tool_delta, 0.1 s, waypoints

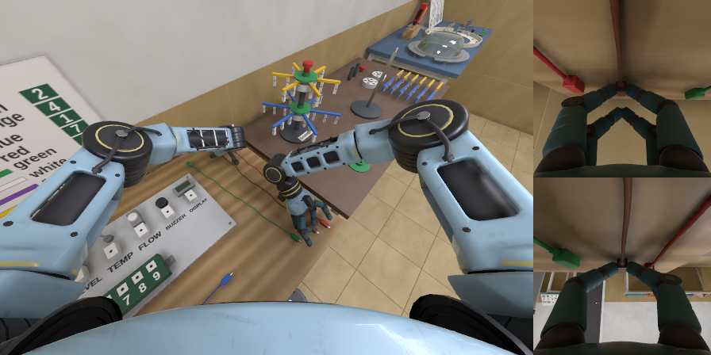R 149 535 196, 53 69 -49, 68 0 74, 8, tips 18 -12 130, 19 12 130, -19 52 133, -19 -57 131. L -217 536 536, -53 68 50, -68 0 -73, 7, tips 19 10 130, 19 -13 130, -19 -5 129, -19 5 130. Base. Camera 563, 0 81 58, 100 0 0

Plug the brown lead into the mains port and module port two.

R500500500500499501492t500517492i500470482m500501500r500497499 L500500500499500499493t500480490i499535477m500531477r500469477 B500500500
